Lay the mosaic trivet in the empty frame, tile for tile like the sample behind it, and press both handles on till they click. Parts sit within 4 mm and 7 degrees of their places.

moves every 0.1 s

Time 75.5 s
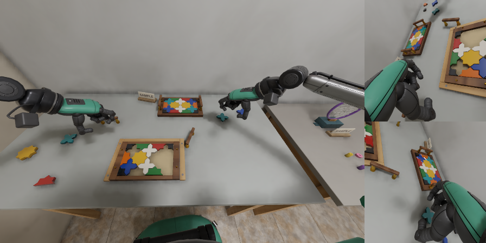C547 R553591338500600500423500564028t516517606i516577607m507544574r490540566l479539560e622540257 L429591317499600500423499436028t516483607i516423607m506457574r490460566l478461560e372530230 E491539

B491460515
B492466513
B494472510
B496479508
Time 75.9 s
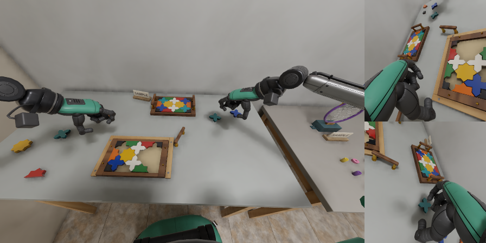C547 R553591338500600500423500564028t516517606i516577607m507544574r490540566l479539560e623540257 L429591317499600500423499436028t516483607i516423607m506457574r490460566l478461560e373530229 E491539

B497487505
hold
hold
hold
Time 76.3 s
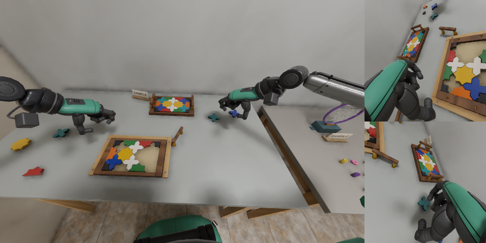C547 R553591338500600500423500564028t516517606i516577607m507544574r490540566l479539560e625540258 L429591317499600500423499436028t516483607i516423607m506457574r490460566l478461560e375530229 E491539

hold
hold
hold
hold
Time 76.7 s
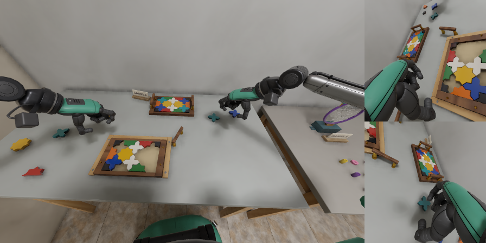C547 R553591338500600500423500564028t516517606i516577607m507544574r490540566l479539560e624540257 L429591317499600500423499436028t516483607i516423607m506457574r490460566l478461560e375530229 E491539

hold
E502499
E518493
E541483
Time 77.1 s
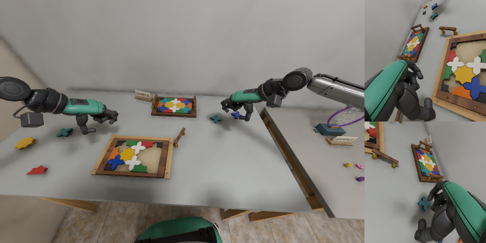C546 R557591336500600500425500566028t516517606i516577607m507544574r490540566l479539560e626541253 L433591320499600500421499439028t516483607i516423607m506457574r490460566l478461560e375530233 E493538

E559476
E556477
E537485
hold
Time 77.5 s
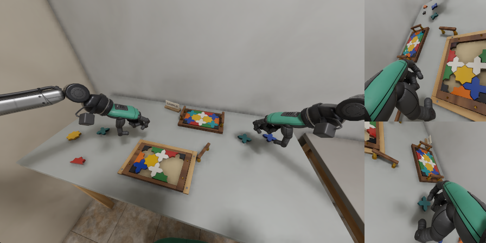C541 R579593321500600500441500581028t516517606i516577607m507544574r490540566l479539560e628543225 L454593331499600500410499456028t516483607i516423607m506457574r490460566l478461560e379532259 E505533

hold
hold
hold
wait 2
R507503506500507500500t499496503i499503503 L489502502500493500500t499504504i499496504
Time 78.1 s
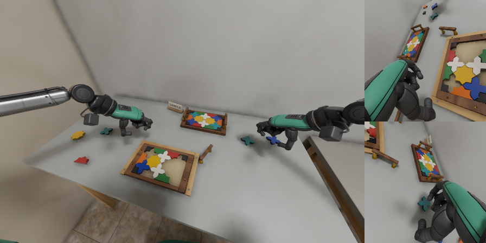C541 R581593320500600500443500582028t516517607i516577607m507544574r490540566l479539560e628543224 L455594332499600500410499456028t516483607i516423608m506457574r490460566l478461560e380532260 E506533

R516506514500515500500 L476505506500485500500t499505506i499494507
R527511523500524500500 L461509510500475500500
R535514531500532500500 L448512512500467500500t500503503
R541516536500537500500 L440514514500462500500
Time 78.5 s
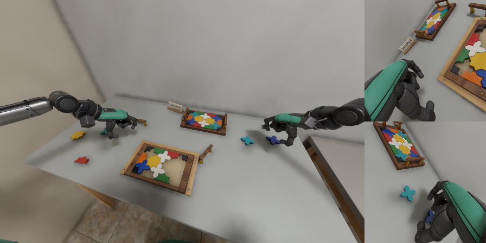C541 R593599331500600499479501598034t515513609i515580610m507544574r490540566l479539560e628545227 L436598337499600500435499424037t515489613i515417614m506457574r490460566l478461560e376537251 E506533

R543517538500539499500 L437515515500459500500
R544518539500540499500 L436515516500458500500
R545517539501540499500 L436516516500459501500
R545512539501540499500e484511540 L436515516500459501500
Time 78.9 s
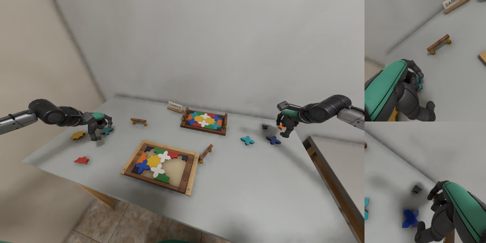C541 R613606348500600499537501593034t515513609i515580610m507544574r490540566l479539560e624550240 L408605343499600499492499400037t515489613i515417614m506457574r490460566l478461560e373541242 E506533

R544507539501540499500e479508545 L435513516500458501500
R542507538500539499500e472508549 L435508516500458501500
R539512535500536499500e465509551 L436505516500459501500
R530518527500528499500e465507544 L438507515500460501500
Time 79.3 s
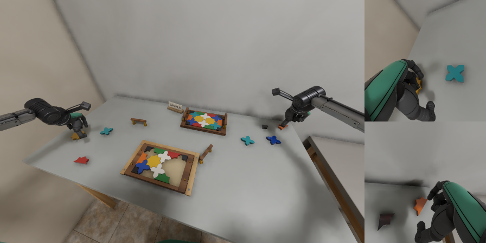C541 R630611363499600499580501560034t515513609i515580610m507544574r490540566l479539560e613554261 L381608350499600499551500414037t515489613i515417614m506457574r490460566l478461560e374540246 E506533

R521520518500519499500 L443511514500463501500
R511513509501510498500 L455515511500471501500
L470517507500480501500
L485511503500490501500
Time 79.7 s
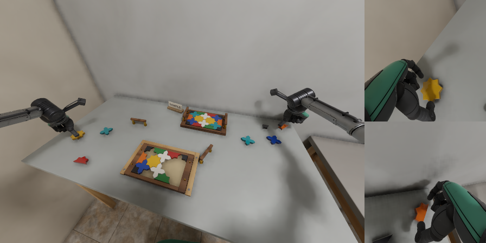C541 R634615366501600500587500549034t515513609i515580610m507544574r490540566l479539560e604555269 L363614354499600499580500439037t515489613i515417614m506457574r490460566l478461560e378538257 E506533

R500499499500500500500
hold
hold
L500500500500500500500
hold
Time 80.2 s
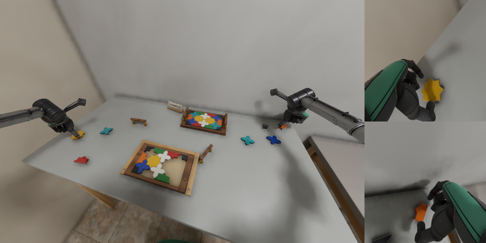C541 R634615366501600499587500549034t515513609i515580610m507544574r490540566l479539560e604555269 L363615354499600499580500440037t515489613i515417614m506457574r490460566l478461560e378539258 E506533

R500503500
R501509500
R501513500
R501511499
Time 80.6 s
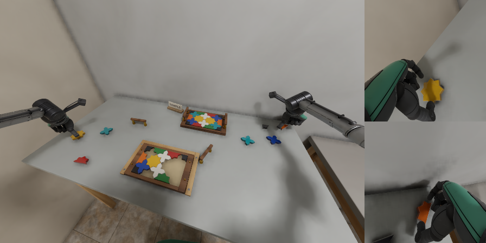C541 R634619366501600499587500549034t515513609i515580610m507544574r490540566l479539560e603557270 L363615354499600499580500440037t515489613i515417614m506457574r490460566l478461560e378539258 E506533

R501507500t501505497i501495497
R501504500
R500502499t501505498
Rt501504499i501496500
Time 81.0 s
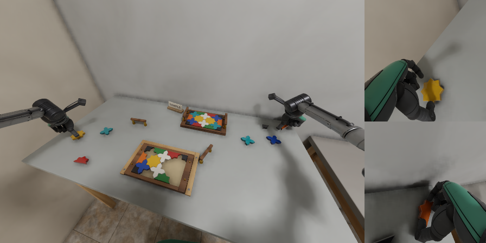C541 R635621366501600499587500549026t516518607i516575608m507544574r490540566l479539560e602558270 L363615354499600499580500440037t515489613i515417614m506457574r490460566l478461560e378539258 E506533

Rt501505499i501495500
R500500500t500501499i500498499
Rt500505499i501496498m500500498r500500498l500501498
Rt500508498i501492497m500500497r500500497l501500497
R500496500t500509498m500500497l501501497
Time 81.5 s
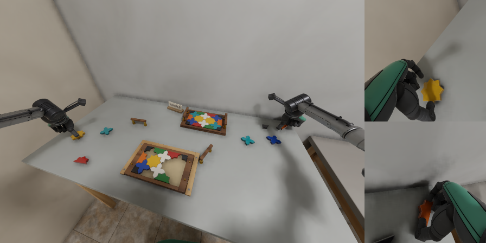C541 R635621366501600499587500549024t516519606i517574607m507544572r490540564l479539558e602558270 L363615354499600499580500440037t515489613i515417614m506457574r490460566l478461560e378539258 E506533

R500489500t501510498i501491497m500500497r500500497l501501497
R495484497500499500500m500500497r500500497
R485481493500498500500m500500497l500500498
R472481487500496500500m500500497r500500497l500500498
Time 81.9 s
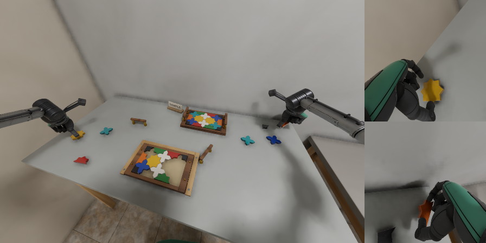C541 R630614364501600500586500551024t517519607i516574607m507544569r490540561l479540555e606556267 L363615354499600499580500440037t515489613i515417614m506457574r490460566l478461560e378539258 E506533

R458483481500493500500
R447486477500491500500m500500497r500501497l500501498e519495478
R442488474499490500500e514495482
R440491473499490501500m500500497r500501498l500501498e510497487
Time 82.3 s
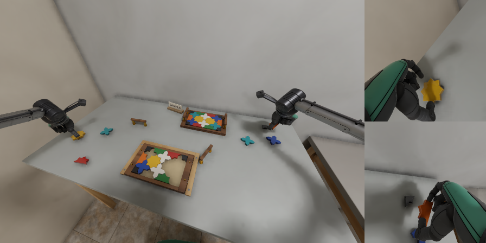C541 R607609355502600500579499562024t517520607i516574607m507544565r490541558l479541552e614555258 L363615354499600499580500440037t515489613i515417614m506457574r490460566l478461560e378539258 E506533

R440494474499490501500e506499492
R440496474499490501500
R440498474499490501500t500510497m500501498r499501499
R440500473499490501500
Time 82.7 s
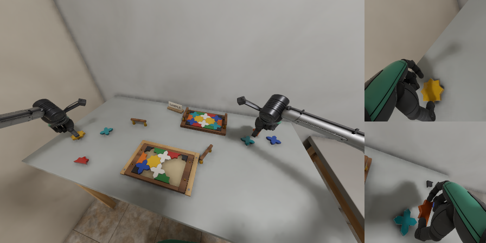C541 R582607343501600500569499573024t517520607i516574607m507545563r490542557l478541551e616555256 L363615354499600499580500440037t515489613i515417614m506457574r490460566l478461560e378539258 E506533

R439500473499491500500
R439500474499491500500r500502499e490504513
R439501474499490501500e488504515
R440500474500490501500e484507517
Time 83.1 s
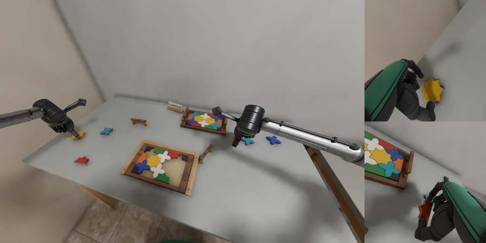C541 R555607332501600500558500582025t517520607i516574607m507545562r490543556l478542551e612557260 L363615354499600499580500440037t515489613i515417614m506457574r490460566l478461560e378539258 E506533

R441500474500490500500e480509520
R441501474499490500500e475510522
R440502474499490500500e471511523
R440504474500490501500e467511523
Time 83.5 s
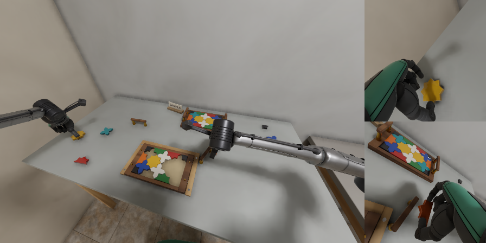C541 R529608320501600500545500589025t517520607i516574607m507545562r490543556l478542551e601562270 L363615354499600499580500440037t515489613i515417614m506457574r490460566l478461560e378539258 E506533

R441506474500490501500e463512522
R442507475500491500500e460512521
R444508476499491500500e458512518
R453510479499492500500e463511512
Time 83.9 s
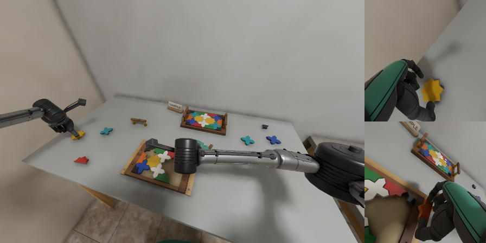C541 R505611310501600500532500595025t517520607i516574607m507545562r490543556l478542551e584567279 L363615354499600499580500440037t515489613i515417614m506457574r490460566l478461560e378539258 E506533

R466511484500494500500e473509507
R480509491500497501500e484505503
hold
R499500499
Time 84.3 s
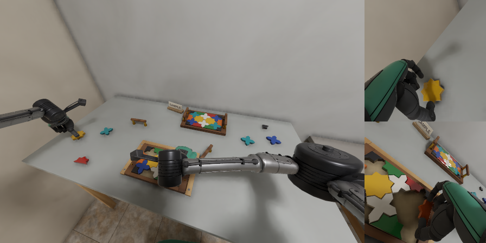C541 R497614307500600500528500596025t517520607i516574607m507545562r490543556l478542551e576569281 L363615354499600499580500440037t515489613i515417614m506457574r490460566l478461560e378539258 E506533

hold
hold
R500503500500499500500 L501506500500499500500
R500505499 L502512500
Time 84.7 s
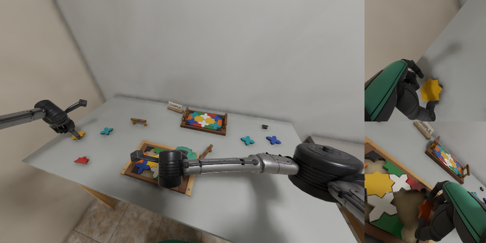C541 R497615306500600500528500596025t517520607i516574607m507545562r490543556l478542551e576570281 L363617354499600499581500441037t515489613i515417614m506457574r490460566l478461560e379539259 E506533

R501506499500499500500 L501512500
R502506500 L500509500t500497496i500503496
R502504500 L500505500t501495494i501505493
R502503500t500507498i501493498 L500503500t501495494
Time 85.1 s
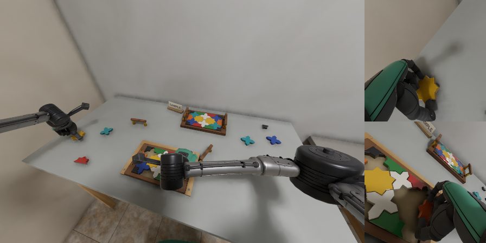C541 R498617306500600500527500596025t517520607i516574607m507545562r490543556l478542551e576570280 L363620354499600499581500441031t516485609i516421609m506457574r490460566l478461560e379539260 E506533

R501502500t500502500i500497500 Lt501496497i501504497
Rt500499500i500501500 Lt501495499i501504500
Rt499499500 Lt500499500i500501500
R500499499t499498500i500502499 Lt500496499i501504498m500500499r500500499l501500499
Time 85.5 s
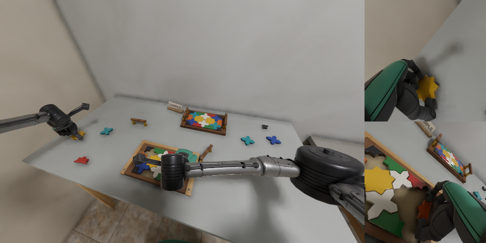C541 R498618306500600500527500596026t516519607i516575607m507545562r490543556l478542551e577571280 L363621354499600499581500441029t516483607i516423608m506457574r490460566l478461560e379540260 E506533

R500492499t499496502i499504501m500499502r500499502l500499502 Lt500492498i501508497m500500497r500500497l501500497
R502484501t500497501m500499507r500498504 L500499500t500490498i501510497
R510483506t500498501m500499509r500496505l501498505 L500493500m500500497r500500497l501500497
R521486511t501503498i501497499m500500510r500498508l501498507 L502486499500501500500t500490497i501511497m500500497r500500497l501499497
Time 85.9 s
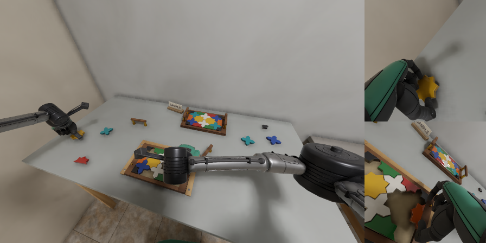C541 R501612308500600500527500596030t516515608i516578608m507544570r490540560l478540555e579569280 L364619354499600499581500441028t516483607i516423608m507457571r490460563l479461557e379539260 E506533

R537488519500501500500i501496499r500499507 L512481496500506500500m500500497
R550489526e543484485 L524479492500513500500i502511497m500500497r500500497l500500498
R557491529500501500500t500505499i500495500e547481480 L540481485500522500500m500500497r500500497l500500498
R559493531500502500500t500504500e544483475 L553483480500530500500
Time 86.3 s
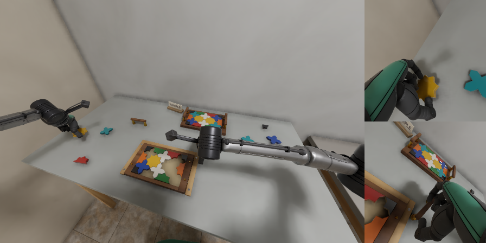C541 R522608319500600499529500596023t517520606i517573607m507544575r490540566l479539560e596562274 L376611349498600499563500423028t517482607i516422608m507457567r490460559l479460554e376539251 E506533

R560495532e539486472 L561486478500534500500m500500497r500499498l500499498
R560497532501501500500t500499500i500500501e534487472 L564490477500536500500
R561499531501502499500t500500499i500498500m500500499r500500499l500500499e528489474 L565495476500538499500
R561499532t500499500i500499500m499500500r500501500l500501500e522490476 L566497477500538499500m500499498r500499499l500499499
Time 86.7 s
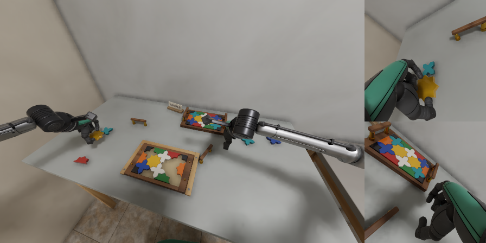C541 R549607333501600500531500595021t517522606i517570608m507544574r490540566l479539559e611557262 L404607340498600500514500401028t517482607i516422608m507457565r490459558l479460552e373543240 E506533

R560499532500501500500i500498499e518491479 L566498477499537499500
R560500532500502500500t500504500i501496499m500500498r500500499l500500499e514492483 L566500476499537499500
R560501532t500501500i500499500m500499500r500499500l501500500e509494488 L565501476500538499500m500499499r499499499l500499499
R560501532501502500500t500501500i500502500e506495492 L565500476500538499500
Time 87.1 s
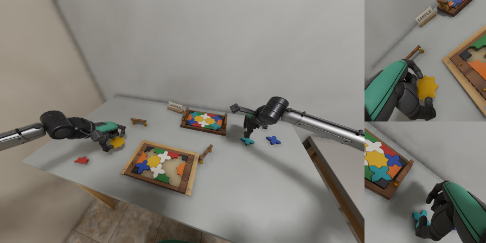C541 R575608347501600499533501594017t517523606i517568607m506543573r490540565l479539559e617554255 L432607330498600500459500409028t517482607i516422608m507455563r490458556l478458551e373543240 E506533

R560504532m500500501r500500501l500500501e503498496 L566501476499537499500
R560507532e499500502 L566502476499537500500
R557510531501502500500 L566504477499537500500
R552512528 L565507477499537499500
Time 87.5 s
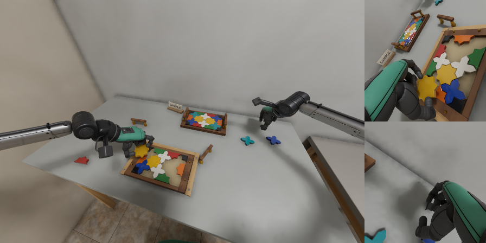C541 R601611361500600500535500594019t516523606i517571607m506544574r490540566l478539560e616553255 L460608319498600500417498444028t517482607i516422608m507455563r490458556l478458551e376539253 E506533

R540515522 L563509477499536499500
R527516515500501499500 L558509479500533499500e528492549
R513510507 L546511483500526499500
R503504502 L531512488499517499500
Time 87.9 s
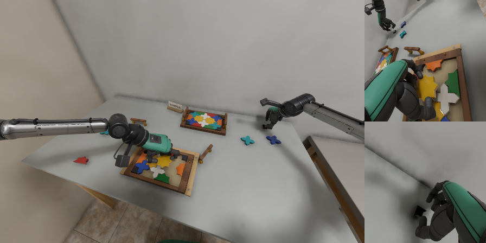C541 R611616366501600499536501593019t516523606i517571607m506544574r490540566l478539560e613555259 L482612311498600501401498485028t517482607i516422608m507455563r490458556l478458551e387535272 E506533

L516507493499509499500
L505502498
hold
hold
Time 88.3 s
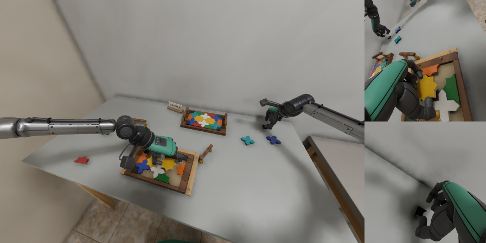C541 R611616366501600499536500593019t516523606i517571607m506544574r490540566l478539560e613555260 L485614310499600500400499490028t517482607i516422608m507455563r490458556l478458551e390536276 E506533

R499506500 L499502500500502499500
R499511500 L499505500500504500500
R499512500 L499505500
R499509500t501502500i500498500 L500504500
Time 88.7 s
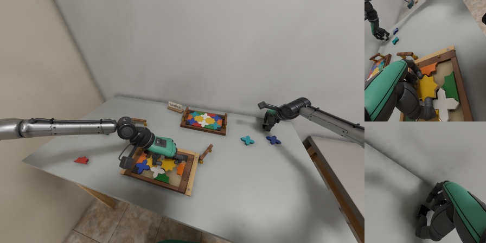C541 R611620366501600499536500593019t517523606i517571607m506544574r490540566l478539560e612557260 L485615310499600500400499494028t517482607i516422608m507455563r490458556l478458551e390537277 E506533

R500506499t501505500i500496500 L500503499
L500502499t499493498i501509497
R500501500i500496500 L500502500t500498499i501503499
R500500500t500502500i500496500 Lt500501500i500500501
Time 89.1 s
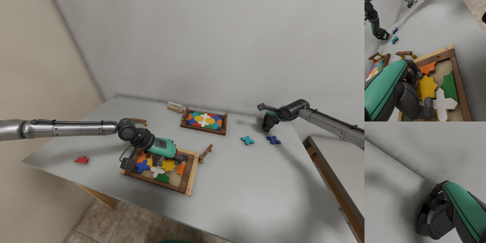C541 R611621366501600499536500593012t517528606i517566607m506544574r490540566l478539560e612557260 L485617310499600500400499494029t516482607i517422608m507455563r490458556l478458551e390538277 E506533

Ri501496500 Lt500501500i499498502
Rt500502500i500496500 L500498499t500502501i499497504
Rt500503500i500496500 L500491499t499505504i499497504m500501503r500501502l500501501
Rt500502500i500498500 L498485500i500499501m500501506r501503503l501502505
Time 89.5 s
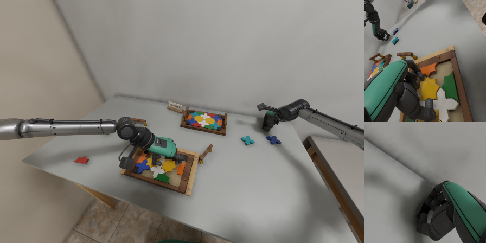C541 R611621366501600499536500593009t517529607i518563608m506544574r490540566l478539560e612557260 L485614310499600500400499494034t516486609i515419612m507455564r490458557l478458551e390537277 E506533

Rt500502499i500498499r500500499l500500499 L489484501500501500500t499503502r500501506l500501503
R500499500t501505497i501494497m500500497r500500497l501500497 L477487502500502500500t499500500i499500500m500501509r500501508l501502507
R500493500t501508496i502492496 L461490504500503500500t500499499i500500499m500500506r500500504l500501503e480500472
R498486499500499500500m500500497r500500497 L448492504500504500500m500500505r500501503
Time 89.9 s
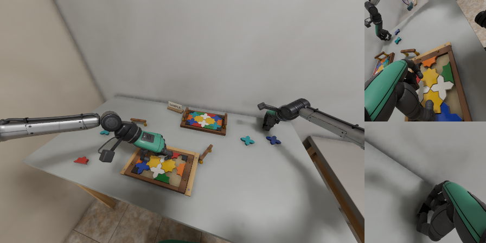C541 R611620366501600499536500593008t518530606i518563607m506544571r490540564l479539557e612557260 L472609311499600500400499497034t515487610i515419611m507456573r490460564l478461558e384537269 E506533

R490481494500493500500t500508497i501491497m500500497r500500497l501500497 L440493505500505500500t500500499r500500502l500500502
R480481487500485500500t500506497i501493497m500500497 L437496505499505500500
R466482478500473500500t500507497i501492497m500500497r500500497 L436497506499505501500
R455484471500464500500t500506497i501493497m500500497r500500497l500500498e516491478 L436499506500505501500
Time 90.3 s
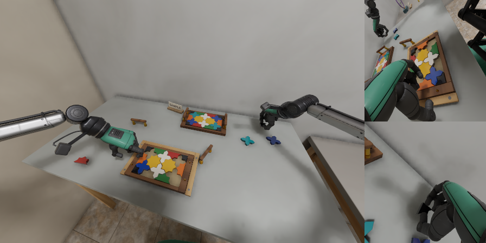C541 R600612359501600500507500600008t518530607i518563608m506544568r490540560l479539555e617554254 L445607314500600500400500505034t515487609i515420611m507456574r490460566l478461559e376540253 E506533

R448487467500459501500t500507497m500500497l500500498e513491481 L435501506500505501500
R444489465499456501500t501508496i502492496m500500497r500501497l500500498 L435501506499505501500
R443493465499455501500t501509496i502491496m500500497l500501498 L435502506499505501500
R443496465500455501500i502490495m500501498 L435506506500505501500
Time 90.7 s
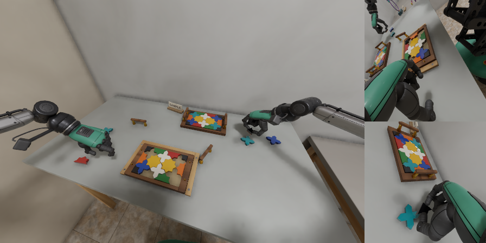C541 R576608345501600500445501584008t518530607i518562608m506544564r490541557l479540552e621552248 L417608316500600500401500512034t515487609i515420611m507456574r490460566l478461560e374541245 E506533

R443499465500455501500m500501498r499501499 L438510506500505501500
R443499465499454501500l500501499 L443513506499505501500
R443500465499454500500e489506519 L455517505499504501500
R443500466499455500500r500502499 L469518503
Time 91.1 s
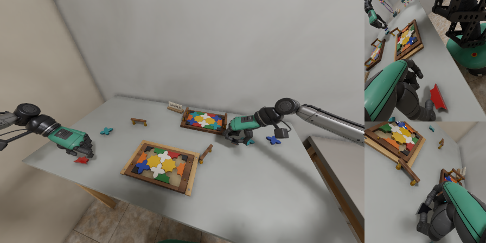C541 R552607329501600501405501531008t518530607i518562608m506545563r490541557l478541551e618554252 L396614318500600499402501518034t515487609i515420611m507456574r490460566l478461560e375541247 E506533

R442500465499455501500 L484512501500501501500
R442500464499455501500
R443501464499455500500e468508535
R443503465499455500500e462507537 L500500500
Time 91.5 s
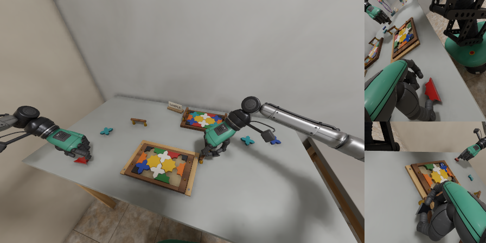C541 R527608314500600500407501464008t518530607i518562608m506545563r490543556l478541551e608559265 L393616318500600499402500519034t515487609i515420611m507456574r490460566l478461560e375542249 E506533

R443504466499455500500e455508537
R444506466499456500500e449508535
R446507467500458500500e445506531
R450509469500461500500e444505525
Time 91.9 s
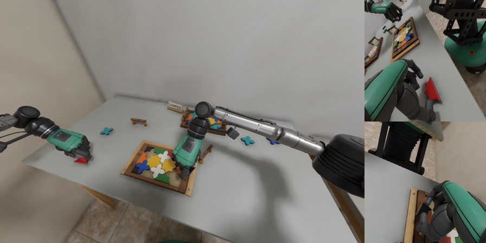C541 R503610300500600500448500415008t518530607i518562608m506545563r490543556l478541551e587562279 L393616318500600499402500519034t515487609i515420611m507456574r490460566l478461560e375542249 E506533

R462511476500470500500
R474511484500479500500
R487507491500489500500
Rt501507496i501493497l500501500
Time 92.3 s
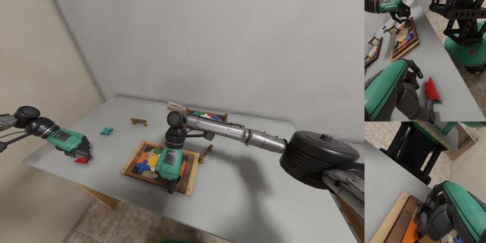C541 R493614294501600500473500404008t518530607i518562608m506545563r490543556l478541551e571563284 L393616318500600499402500519034t515487609i515420611m507456574r490460566l478461560e375542249 E506533

Rt500506497i500494498
Rt500504497i500496498
R500500500500500501500 L500501500
R500502501500496501500t500504498i501495498m500500501 L499506500
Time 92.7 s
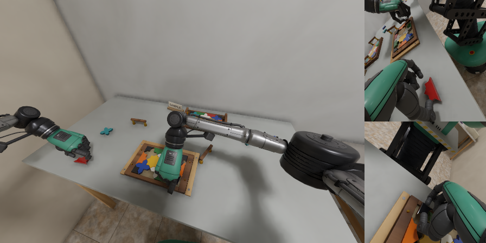C541 R493614294500600500473500404008t518530607i518563608m506545563r490543556l478542551e571564284 L393616318500600499402500519034t515487609i515420611m507456574r490460566l478461560e375542249 E506533

R500504501500492500500 L499511499500501501500
R500506500500493499500 L500511499
R501507499 L500509500t501498498i501503497
R501505498 L500505500t501495497i501505497
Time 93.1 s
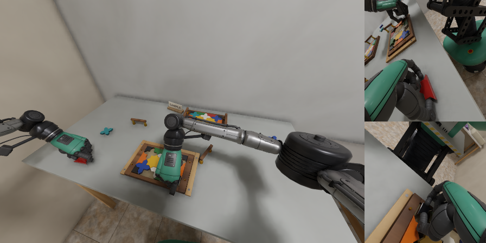C541 R494617294501600500481500402008t518530607i518563608m506545564r490543556l478542551e569564285 L393621318499600499402499520032t516486608i516421609m507456574r490460566l478461560e376543250 E506533

R501503498t500503498i501496498 L500502500
R500502499t500501499i500499499 Lt500496499i500504500
Rt500499500i500501500 Lt500495500i500505500
R500501500t500498500 Lt500500499i500501500
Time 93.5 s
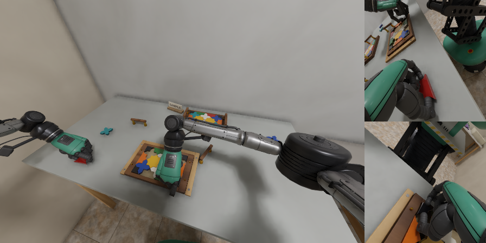C541 R494618294501600500481500402009t518530607i518563608m506545564r490543556l478542551e569565285 L393621318499600499402499520025t516481607i516425608m507456574r490460566l478461560e376543251 E506533

Rt500497500i500502500 Lt500497499i500503498m500500499r500500499l501500499
Rt499496500i499505500m500499502r500499502l500499501 Lt501493498i501507497m500500497r500500497l501500497
R500498500m500499505r500498504l500498504 L500499499t501490498i502509497
R500491499m500500506r500499503l501497504 L500493499m500500497r500500497
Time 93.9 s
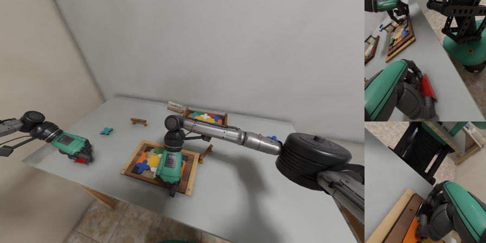C541 R494617294501600500481500402015t517526607i517568608m506544567r490541559l478540553e569565284 L393621318499600499402499520024t517481606i517426607m507456572r490460564l479461557e376543250 E506533

R502484500500501500500t500498500i500502500m500500506r500499506l501499505 L502486500t500490498i501509498m500500497r500500497l501500498
R511483504500507500500t499494500i499506499m500500506r500499505 L511479498m500500497l501499498
R522486510500516500500r500499505l500500503 L523475495m500500497r500500497l501499498
R538488516500526501500t500496500r500500502e548494486 L537476492500501500500m500500497r500500497l500500498
